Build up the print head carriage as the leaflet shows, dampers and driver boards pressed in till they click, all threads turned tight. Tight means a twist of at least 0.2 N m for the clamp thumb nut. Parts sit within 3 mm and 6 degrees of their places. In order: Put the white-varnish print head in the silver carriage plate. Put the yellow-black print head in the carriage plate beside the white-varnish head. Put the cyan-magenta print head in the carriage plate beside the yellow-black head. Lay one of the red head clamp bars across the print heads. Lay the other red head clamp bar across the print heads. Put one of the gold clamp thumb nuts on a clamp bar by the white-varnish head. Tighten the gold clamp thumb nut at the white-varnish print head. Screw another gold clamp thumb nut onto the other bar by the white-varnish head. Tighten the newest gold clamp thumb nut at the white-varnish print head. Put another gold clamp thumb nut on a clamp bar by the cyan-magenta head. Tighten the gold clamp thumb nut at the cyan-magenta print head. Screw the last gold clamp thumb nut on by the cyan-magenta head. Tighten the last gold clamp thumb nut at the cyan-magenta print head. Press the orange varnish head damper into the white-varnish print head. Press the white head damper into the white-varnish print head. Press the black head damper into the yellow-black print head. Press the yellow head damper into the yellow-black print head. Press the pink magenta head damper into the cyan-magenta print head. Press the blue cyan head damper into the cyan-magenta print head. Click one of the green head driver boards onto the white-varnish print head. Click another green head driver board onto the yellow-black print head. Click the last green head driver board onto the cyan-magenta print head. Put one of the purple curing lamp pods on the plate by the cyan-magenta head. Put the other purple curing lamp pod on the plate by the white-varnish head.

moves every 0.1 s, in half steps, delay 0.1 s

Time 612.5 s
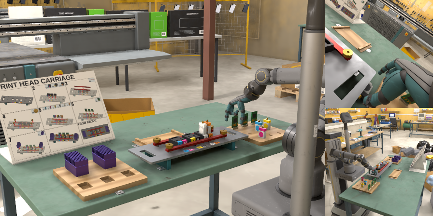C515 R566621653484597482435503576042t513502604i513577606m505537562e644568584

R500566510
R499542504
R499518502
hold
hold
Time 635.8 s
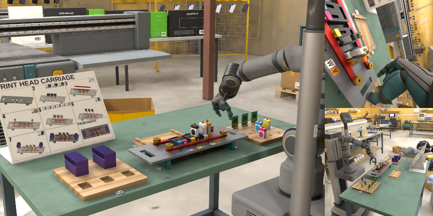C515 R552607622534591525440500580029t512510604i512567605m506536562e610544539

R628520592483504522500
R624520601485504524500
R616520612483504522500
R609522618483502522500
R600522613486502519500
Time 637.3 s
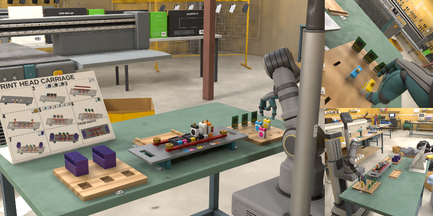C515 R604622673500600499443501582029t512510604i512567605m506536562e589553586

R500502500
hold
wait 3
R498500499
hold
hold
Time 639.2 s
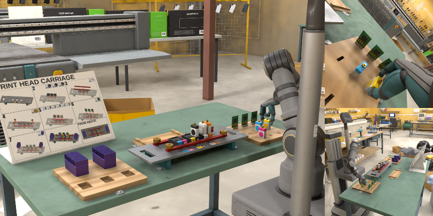C515 R604628673500600500442500581016t512519605i512559606m506536562e589554588

Rt503527490i505472489
R500498500m500500497
R500490500t503527490m500500497
R500478500
R498454499m500500497
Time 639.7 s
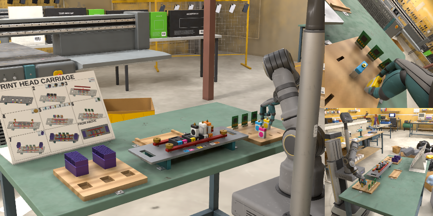C515 R604628673500600500442500581013t513521604i512557605m506537558e589554588

R497430498e500486477
R491408488e501478463
R481400476t502526490m500500498
R460416447
R440442417
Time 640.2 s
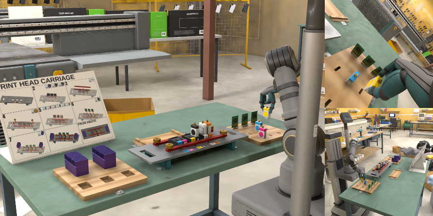C515 R602613670500600500442500581013t513521604i512557605m506537555e590551582

R426466396498500499500m500501499
R419482388497500500500e652468362
R413486386e660492381
R409482388502498501500
R404474392503498500500
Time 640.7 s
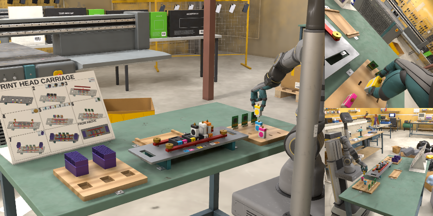C515 R587607650500600498442501582014t513521604i512557605m506537553e609542557

R400472394
R393474399
R387476404
R381478412
R376478422
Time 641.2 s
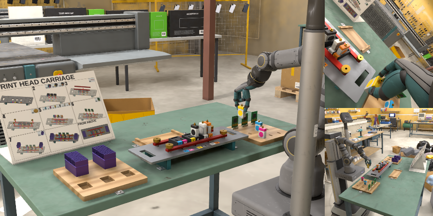C515 R567602630500600500442500581014t513521604i512557605m506537553e621545542

R371478432
R366478441
R361478448
R359480451
R363484456
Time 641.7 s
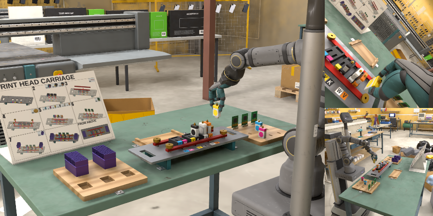C515 R541597617501600500442500581014t513521604i512557605m506537553e615544542

R370494459
R400526470
R433562479
R466580489
R485580496
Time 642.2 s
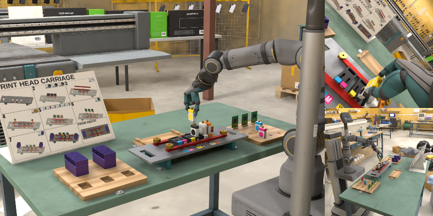C515 R520601610500600499442501581014t513521604i512557605m506537553e604542549

R496560499
R499540502
hold
R502510501
R502504501
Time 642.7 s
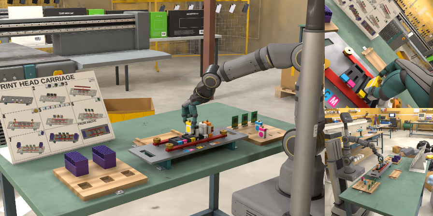C515 R519611610500600499442500581014t513521604i512557605m506537553e601542551

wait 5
R500498503
hold
hold
hold
R500502503
R502506504
R502510504500500503500
R503510502
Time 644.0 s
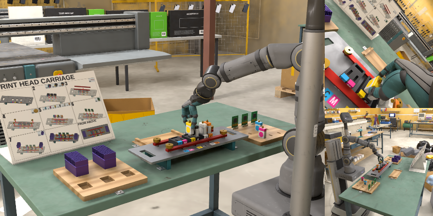C515 R519611610500600499442500581014t513521604i512557605m506537553e601542552

R503512502t501526491i505473489m500500499
R502512501
hold
R500506503
hold
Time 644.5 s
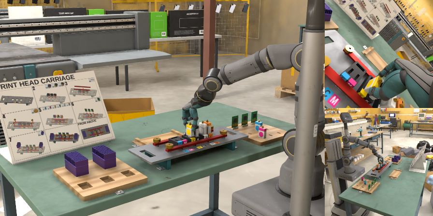C515 R519614610499600500442499581014t512521604i512557605m506537553e601542552

hold
hold
R502500501t503529489i506470487
R502504501t504535484i507465482
R502510501t504536483i507464481
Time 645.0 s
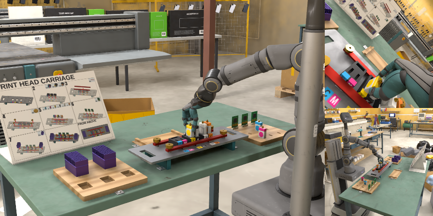C515 R519614610499600500442499581014t512521604i512557605m506537552e601542552

R499514502
R500516503
R500520503
R502522501
R502522501
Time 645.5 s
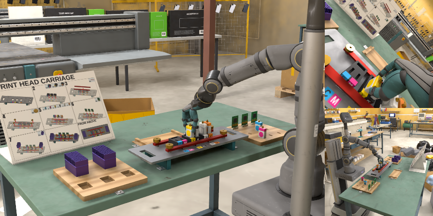C515 R519615610498600500442499581013t511521604i513557605m506537552e600542552

Rt505536483
hold
R499500504500500500500
R500500503498500499500
R500502503
hold
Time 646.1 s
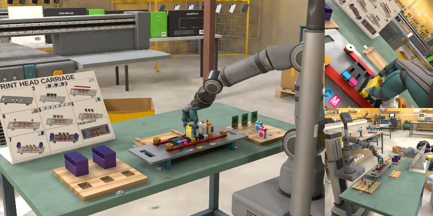C515 R519615610498600500442499581013t512521604i513557605m506537552e600542552

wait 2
R500502503t504530488i505470487
Rt501512497i501488497
Rt500499500i500501500
Rt500499500
R503486502t500499500i501502500
R505466504t500499500i500502500
R516448509t500495500i500505500m500500501
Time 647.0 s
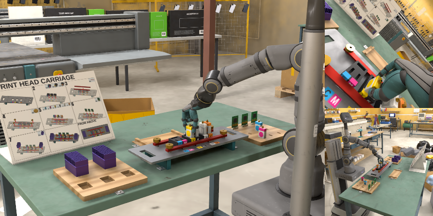C515 R519615610498600500442499581017t512518604i513559605m506537552e600542552

R532440517501500498500t501490500i500509500m500499505
R563452530t501492500i500507500m500499507
R592468544t501496500m500499507
R613488553m499500505
R624502558
